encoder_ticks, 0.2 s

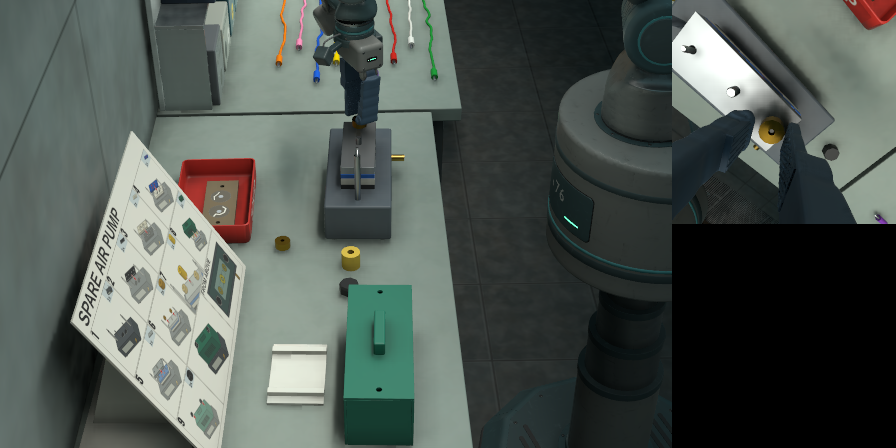R joints 27 29 115 0 36 144, 464 -221 148, 0 0 -100, 17 -99 0, 29. Torso joints 264. Camera 965 1348 1146, -22 -77 -60, -95 30 -2
2354,2376,3356,2043,2458,3684,29,264

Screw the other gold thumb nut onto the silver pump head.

2337,2362,3335,2044,2494,3597,35,264
